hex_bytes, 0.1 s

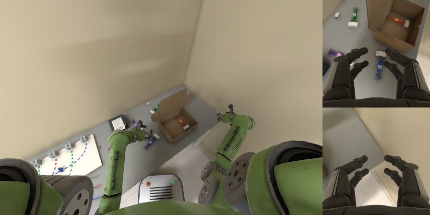R 469 682 432, 17 75 64, 97 -22 1, 37, tips 18 -27 146, 18 27 147, -18 27 147, -18 -27 146. L -96 682 309, 41 75 52, 83 -7 -55, 38, tips 18 27 147, 18 -27 146, -18 -27 146, -18 26 147. Base. Head -3 53. Camera 833, 0 80 60, 100 0 0

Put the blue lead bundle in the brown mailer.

800800800800800800B448008008008008008008008008008008008007608708AA7F07B786EB21800800800800800800800800800800800800800800800800800
